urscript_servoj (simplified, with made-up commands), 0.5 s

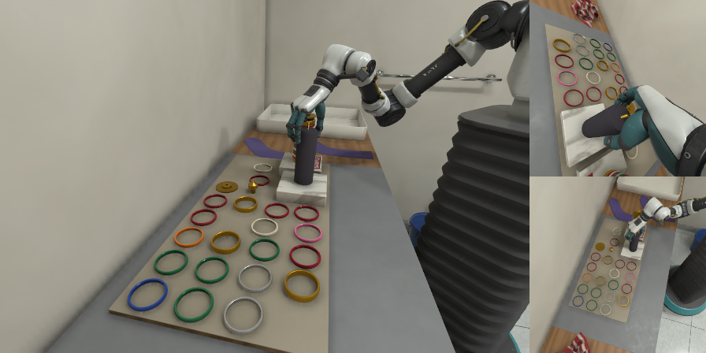R joints 15 36 115 33 -89 13, 483 -366 198, 0 -2 -100, 100 2 0, 64, tips 14 7 125, 23 86 125, 6 86 125, -10 40 60, -22 40 54. Torso joints 392. Base. Camera 982 185 438, -49 -75 -45, -84 54 2
servoj([0.2698, 0.6296, 2.0128, 0.5709, -1.5513, 0.2304])
rq_move(84)
set_thumb([0.014, 0.007, 0.125])
set_index([0.023, 0.086, 0.125])
set_middle([0.006, 0.086, 0.125])
set_ring([-0.010, 0.040, 0.060])
set_little([-0.022, 0.040, 0.054])
set_torso([0.392])
set_base([0.000, 0.000, 0.0000])

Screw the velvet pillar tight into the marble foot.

servoj([0.5071, 0.7359, 1.6552, 1.3063, -1.7252, -0.8337])
rq_move(108)
set_thumb([0.015, 0.011, 0.125])
set_index([0.023, 0.081, 0.125])
set_middle([0.006, 0.081, 0.125])
set_ring([-0.010, 0.040, 0.066])
set_little([-0.022, 0.039, 0.060])
set_base([0.000, 0.000, -0.0006])
